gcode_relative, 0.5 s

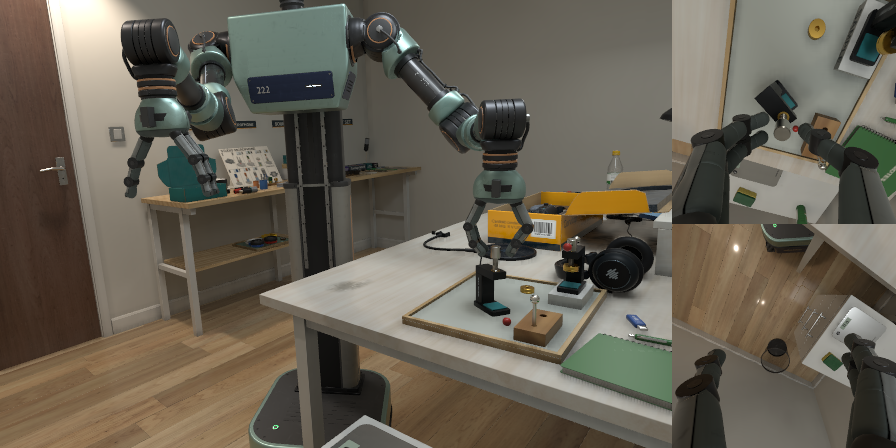R 615 -85 1038, 0 0 -100, 0 100 0, 126, tips 0 -75 146, 12 74 147, -12 74 147. L 455 470 886, -2 -2 -100, 28 96 -3, 32, tips 0 24 145, 12 -24 146, -12 -25 146. Base. Camera 1317 338 1108, -96 -19 -19, -18 98 -6

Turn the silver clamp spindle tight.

T2 G91 G1 X-2.5 Y-1.0 Z1.4 A1.3 B-0.8 C59.0 S32.1
T2 M100 (thumb) 0.0 0.9 1.0
T2 M100 (middle) 0.0 1.1 0.1
